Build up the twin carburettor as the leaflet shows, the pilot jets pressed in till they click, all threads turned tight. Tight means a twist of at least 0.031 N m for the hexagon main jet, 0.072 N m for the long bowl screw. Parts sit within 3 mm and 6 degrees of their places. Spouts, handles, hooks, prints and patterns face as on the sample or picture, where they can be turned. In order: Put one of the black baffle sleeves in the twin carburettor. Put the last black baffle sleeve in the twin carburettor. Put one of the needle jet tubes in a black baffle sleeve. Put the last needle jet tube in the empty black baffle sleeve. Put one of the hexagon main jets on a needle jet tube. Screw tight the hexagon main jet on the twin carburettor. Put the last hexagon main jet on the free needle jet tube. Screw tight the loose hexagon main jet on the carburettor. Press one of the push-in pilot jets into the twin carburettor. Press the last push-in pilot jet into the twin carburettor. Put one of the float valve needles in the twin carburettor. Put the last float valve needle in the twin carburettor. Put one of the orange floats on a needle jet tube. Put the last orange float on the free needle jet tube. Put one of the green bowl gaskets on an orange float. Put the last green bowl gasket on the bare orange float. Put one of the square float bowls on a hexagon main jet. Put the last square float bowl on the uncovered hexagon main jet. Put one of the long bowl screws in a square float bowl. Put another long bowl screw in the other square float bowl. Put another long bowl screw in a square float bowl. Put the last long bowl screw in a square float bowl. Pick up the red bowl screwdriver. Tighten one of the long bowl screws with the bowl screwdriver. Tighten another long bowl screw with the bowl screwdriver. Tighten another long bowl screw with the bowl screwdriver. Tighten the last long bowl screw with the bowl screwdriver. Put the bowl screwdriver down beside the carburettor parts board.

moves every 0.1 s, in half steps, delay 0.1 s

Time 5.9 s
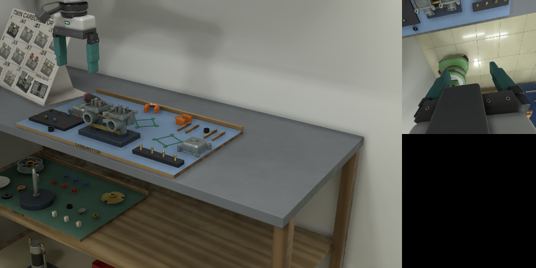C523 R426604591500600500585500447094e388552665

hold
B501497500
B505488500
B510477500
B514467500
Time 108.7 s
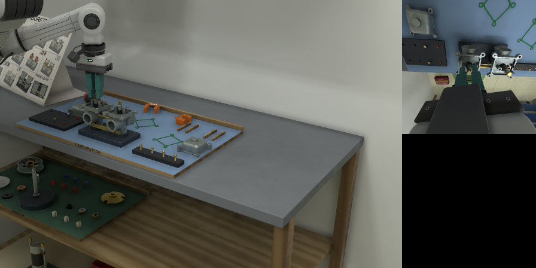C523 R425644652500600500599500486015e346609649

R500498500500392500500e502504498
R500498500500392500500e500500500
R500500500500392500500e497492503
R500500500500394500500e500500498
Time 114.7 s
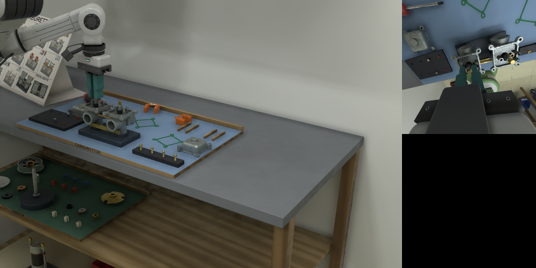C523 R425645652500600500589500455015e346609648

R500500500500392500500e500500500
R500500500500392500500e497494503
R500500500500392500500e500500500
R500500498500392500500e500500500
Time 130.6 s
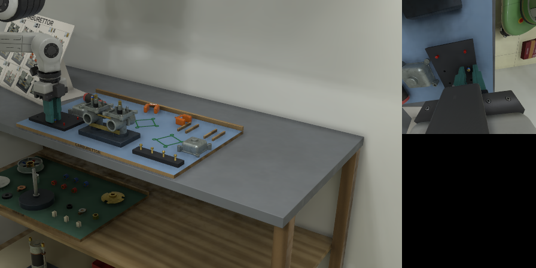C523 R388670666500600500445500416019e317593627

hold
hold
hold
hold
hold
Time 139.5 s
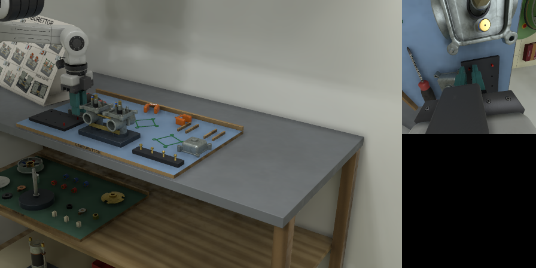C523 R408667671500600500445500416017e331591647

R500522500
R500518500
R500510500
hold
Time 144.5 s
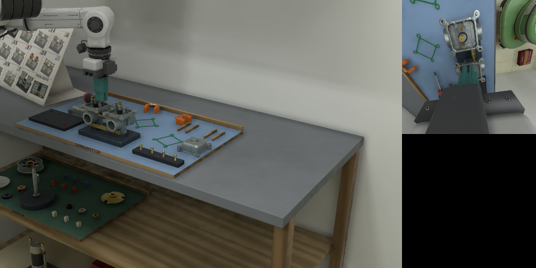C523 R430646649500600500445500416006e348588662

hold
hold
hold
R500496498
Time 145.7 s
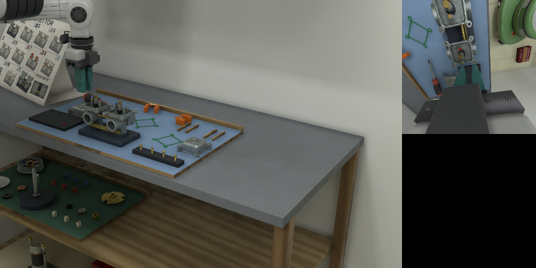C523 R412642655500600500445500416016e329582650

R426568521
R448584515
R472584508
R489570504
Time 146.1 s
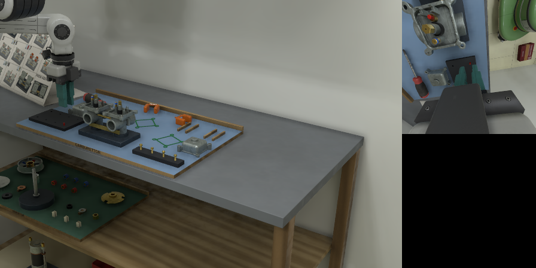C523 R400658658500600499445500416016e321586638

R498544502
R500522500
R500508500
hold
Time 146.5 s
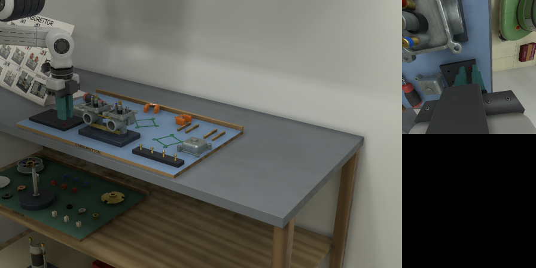C523 R400665659500600500445500416016e322590637

hold
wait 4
R500506500
R500514500
R500522500
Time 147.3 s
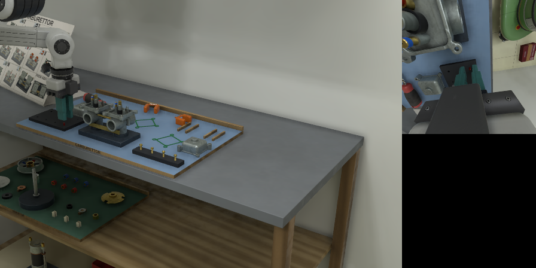C523 R400666659500600500445500416016e322590637

R500524498
R500518498
R500510500
hold
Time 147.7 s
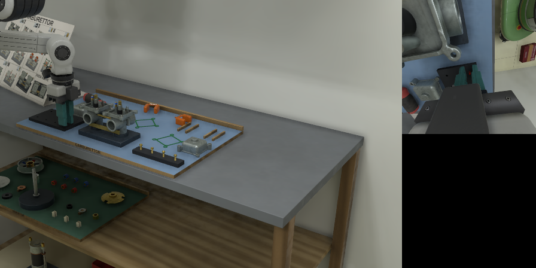C523 R400670659500600500445500416016e322592637

hold
R500500500500500500483
hold
hold
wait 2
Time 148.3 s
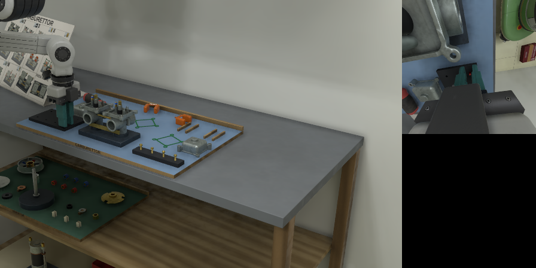C523 R400670659500600500445500416012e322592637

hold
hold
hold
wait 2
R500484500
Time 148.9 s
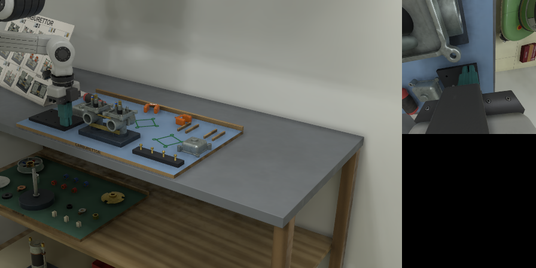C523 R400670659500600500445500416003e322592637

R500464498
R505434497
R511412494
R532404486
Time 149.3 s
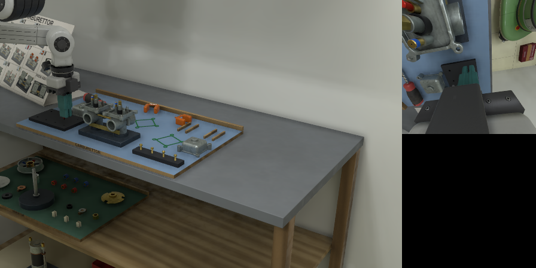C523 R402655658500600500445500416003e321586639

R552410476
R575426467
R590444460500500500500
R599456456
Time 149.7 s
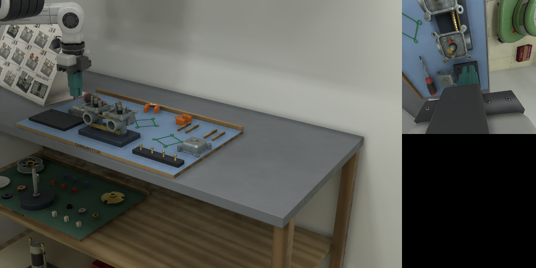C523 R415642652500600500445500416003e333584652

R600462454
R600464454e625504576
R599470456e631494567
R595488459e627476558
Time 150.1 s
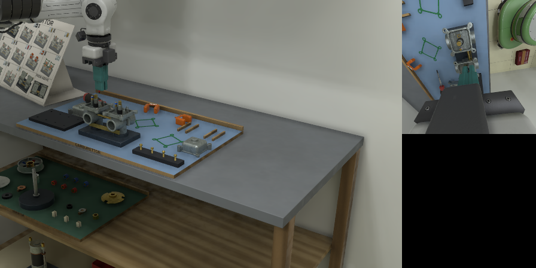C523 R436634642500600500445500416003e359584669

R584512463e610484540
R557538473
R532554484
R511544494
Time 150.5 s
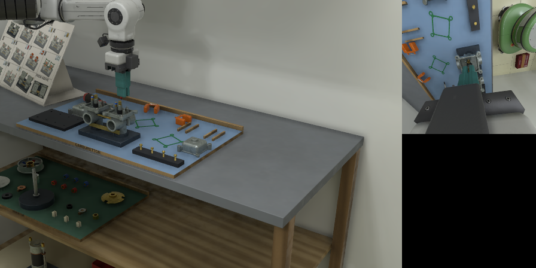C523 R450642636500600500445500416003e375585673

R502524498
R500510500
hold
hold
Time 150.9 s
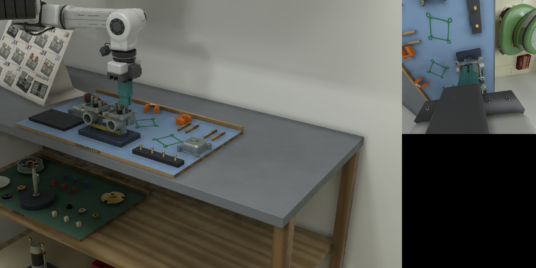C523 R450644636500600500445500416003e375588673

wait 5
R500502500
R500504500
R500506500
R500506500
R500506500
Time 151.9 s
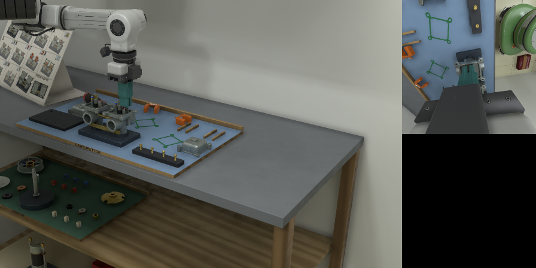C523 R450645636500600500445500416003e375588672

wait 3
R500500500500500500510
R500500500500500500509
hold
hold
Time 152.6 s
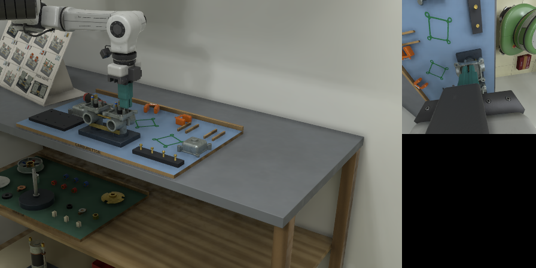C523 R450646637500600500445500416004e375588672

hold
hold
R498492498
R498478498
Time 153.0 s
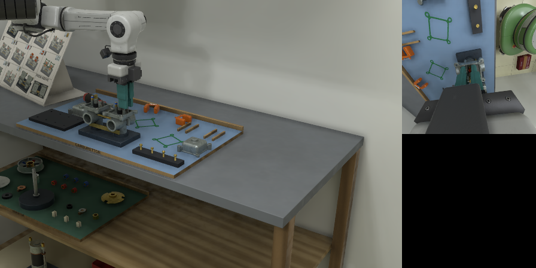C523 R450645636500600500445500416012e375588672

R507474508500500500540
R523482519500502500540
R543498538500502500540
R562516556500502500540
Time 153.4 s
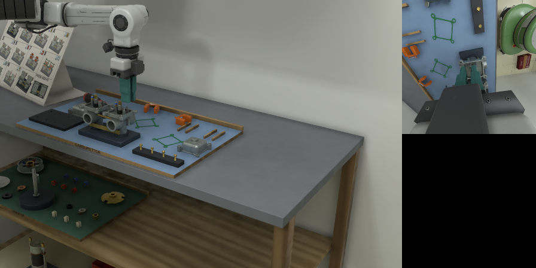C523 R454642641500600500445500417022e378586674

R575528569500502500537
R581534572500504500500e560500505
R580536574e558498504
R580536576502504498500
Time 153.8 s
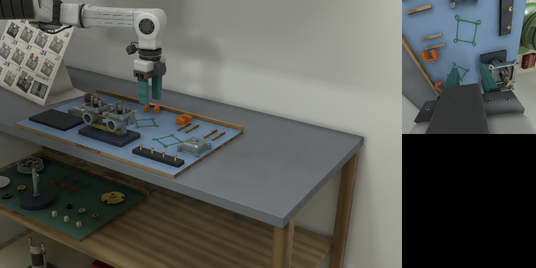C523 R470649656499600499443499418058e390586675

R580538574
R583540573
R572546564500502500500
R557550551
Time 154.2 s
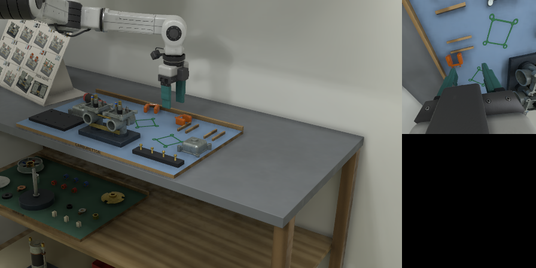C523 R487658670499600499441499419059e405589673

R534544534502502498500
R515530515e515506495
R503516503
hold
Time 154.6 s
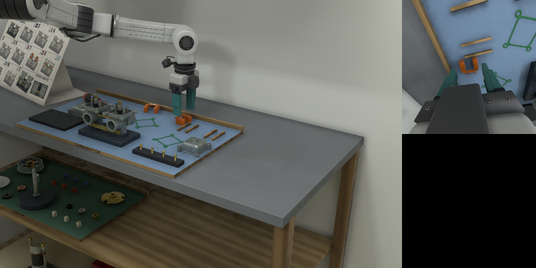C523 R492664675500600500441500420059e410591672

hold
R500500500
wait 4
R500508500
R500516498500498500500
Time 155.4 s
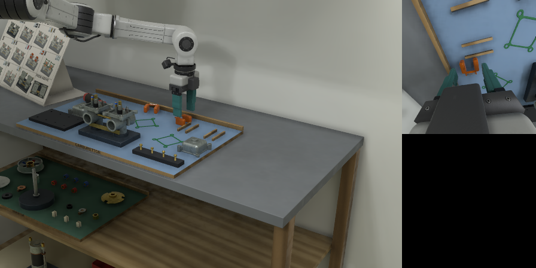C523 R492665675500600500441500419059e410591671

R500524498
R500524500500498500500
R498520500
R498512500
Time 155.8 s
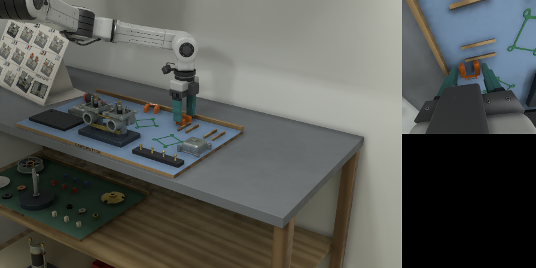C523 R492670675500600500442500419059e411594670

hold
R500500500
R500500498500500500486
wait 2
R500498500
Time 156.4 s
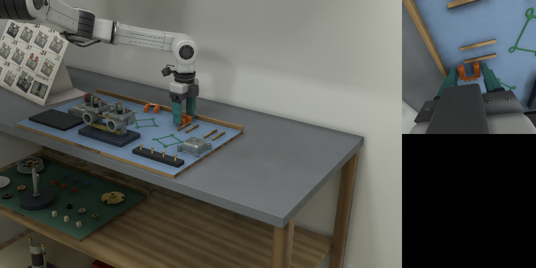C523 R491671675500600500442500419056e411594670

hold
hold
hold
hold
R498486500
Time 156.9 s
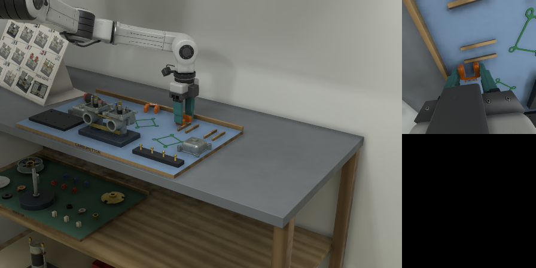C523 R492671675500600500442500419047e411594670

R495470497
R479452485
R460440469e454474517
R442438457500498500500e439472518
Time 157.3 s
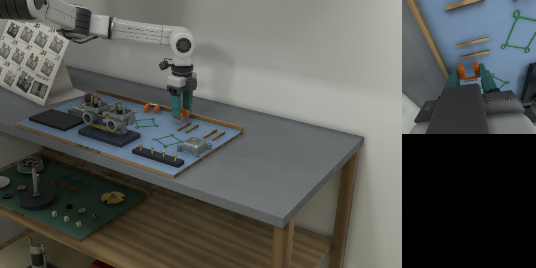C523 R487662672500600500442500419047e405591672

R431442449e432478514
R426448443e430484510
R424448443498498502500e433484506
R424450443e434484504
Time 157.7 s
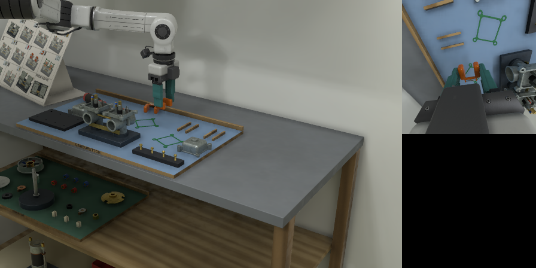C523 R470649659500600500443500418047e391586675

R424452443500498500500e436484501
R422452443500498500500e437482499
R423452441
R424462443498498502500
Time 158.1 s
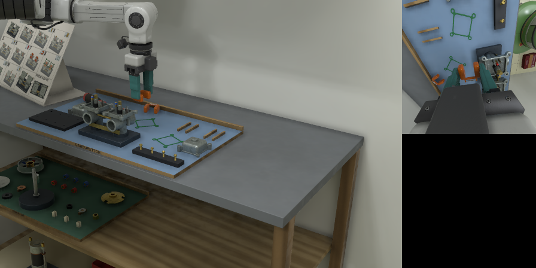C523 R454639647501600501444501417047e377583674

R431478449
R449504461500498502500
R471524475
R486528489
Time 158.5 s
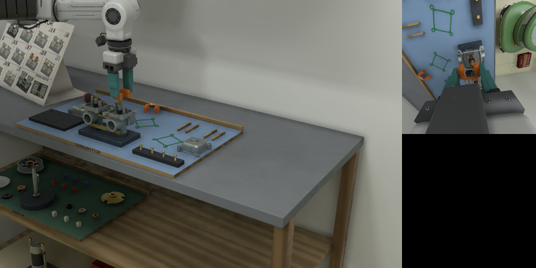C523 R445641640500600500445500416047e369584672

R495518497
hold
hold
hold
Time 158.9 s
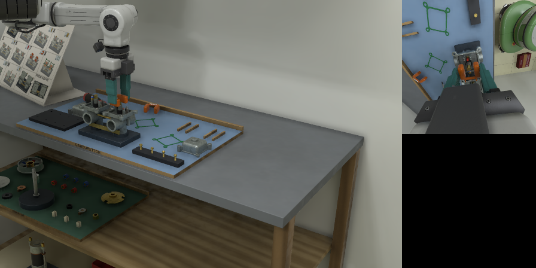C523 R444642640500600500445500416047e368586671

hold
R500500500
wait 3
R502500498
R502502498
R500504500
R500504500
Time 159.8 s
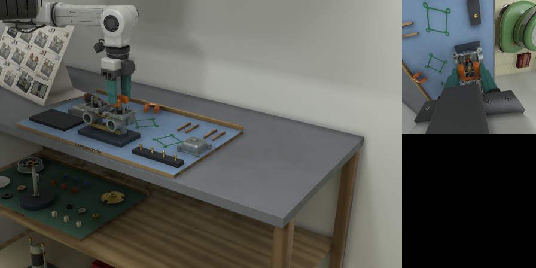C523 R445643640500600500445500416047e368586671

R500508500
R500510500
R498510500
R498510500
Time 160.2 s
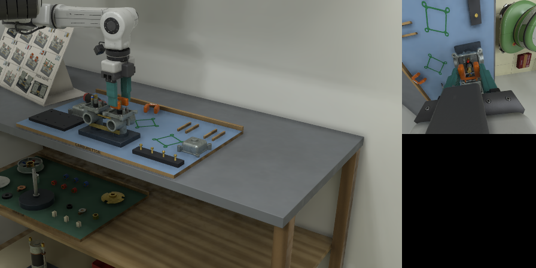C523 R445645640500600500445500416047e368587671

R500510500
R500510500
R500510498
R500500500
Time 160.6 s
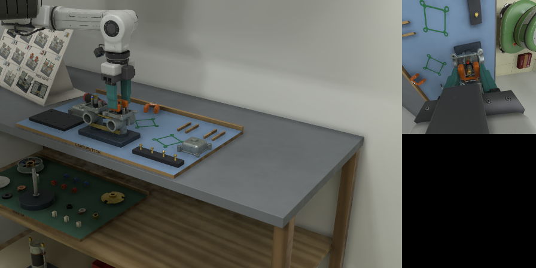C523 R445646640500600500445500416048e368588671

hold
hold
R500498498
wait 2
R500490500
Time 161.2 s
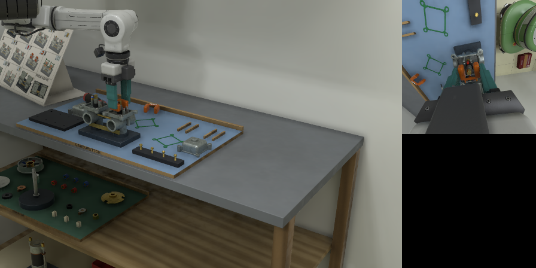C523 R445646640500600500445500416047e368588671

R500480500
R500480500
R500486500
R500492500
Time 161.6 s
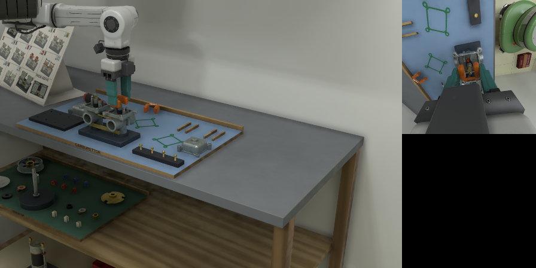C523 R445643640500600500445500416047e368586671

hold
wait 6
R498500498
R498502498
R500504500
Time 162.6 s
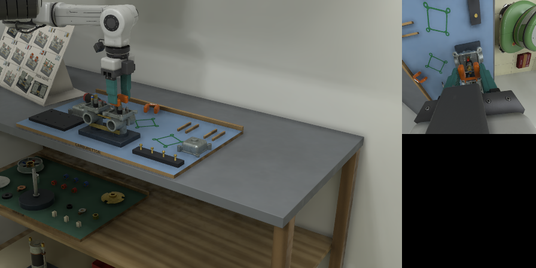C523 R445643640500600500445500416047e368586671

R500506500
R500508500
R500508500
R500510500
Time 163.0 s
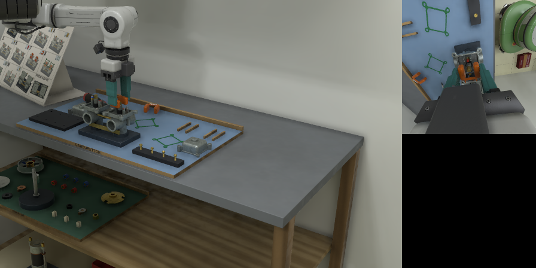C523 R445644640500600500445500416047e368587671

R498510500
R500510500
R500510500
R500510498
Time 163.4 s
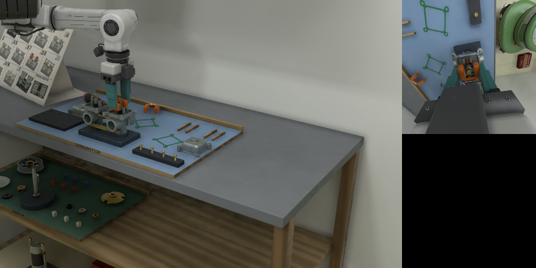C523 R445646640500600500445500416047e368588671

R500510498
R500498500
hold
hold
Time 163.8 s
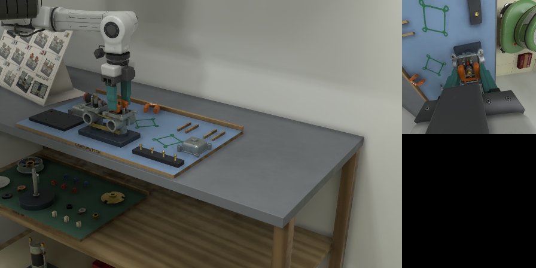C523 R445647640500600500445500416047e368588671

R500500498
hold
hold
R498488500
R498478500
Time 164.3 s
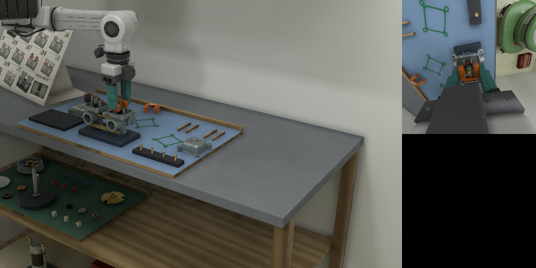C523 R444645640500600500445500416047e368588671

R500478500
R502486500
R500492500
hold
